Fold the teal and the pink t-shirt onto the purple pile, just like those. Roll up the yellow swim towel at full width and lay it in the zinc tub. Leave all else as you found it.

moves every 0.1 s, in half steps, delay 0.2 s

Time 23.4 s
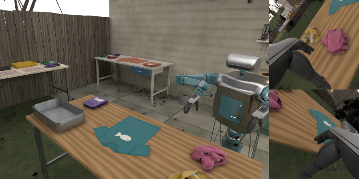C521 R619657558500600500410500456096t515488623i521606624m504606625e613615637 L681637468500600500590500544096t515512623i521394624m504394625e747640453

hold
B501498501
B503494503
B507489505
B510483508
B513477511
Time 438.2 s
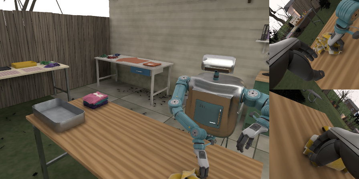C521 R599691431499600493490493401003t516541621i521558624m504559624e578633527 L643641428487599494589514543042t515482624i521425626m505424626e740617451

Rm500498500
R500502500
Rt501506498i500494498m500497499
R499502498
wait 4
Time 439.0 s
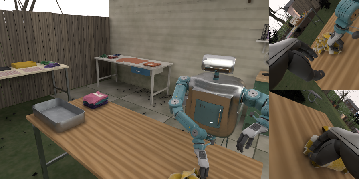C521 R598690431499600493490493401002t516541621i521558624m504558624e578633527 L643641428487599494589514543042t515482624i521425626m505424626e740617451

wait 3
R498490506498498499500
R497476512496496501500
R492456521492494500500i500494498
R488440528490494499500
R481432536489492501500e433478534
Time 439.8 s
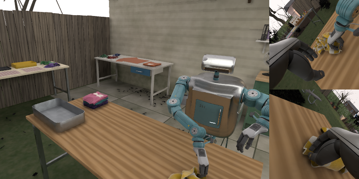C521 R598686433499599490493490401002t516541621i521558624m504558624e572632529 L643641428487599494589514543042t515482624i521425626m505424626e740617451

R477432541487490500500e431476542
R474442545487490500500e433482549
R472448546487490500500e438486553
R468456551488490499500t500506498
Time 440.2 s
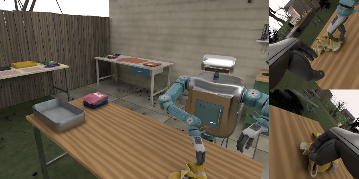C521 R593672441499598480499480402002t516541621i521558624m504559624e558628538 L643641428487599494589514543042t515482624i521425626m505424626e740617451

R461458555488490499500
R455462560488490499500
R453466561488490499500
R450470562488490499500i499493498
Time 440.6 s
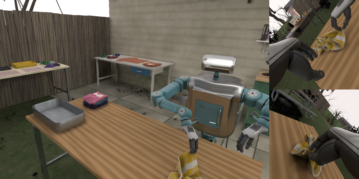C521 R585662452502596471506471405002t516542621i521558624m504559624e546627552 L643641428487599494589514543042t515482624i521425626m505424626e740617451

R448472564490490499500e457482587
R445474567490492497500t500506498m500497499e463476589
R443474566490492497500
R445478565490492497500
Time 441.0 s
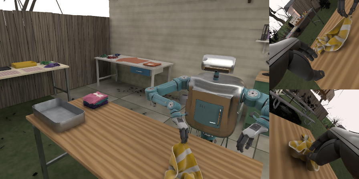C521 R574656466505593463512463408002t516542621i521558624m504558624e537623571 L643641428487599494589514543042t515482624i521425626m505424626e740617451

R446482563492492500500t500507498
R446484561492492500500
R446484561492490498500m501497499
R444486561494490498500
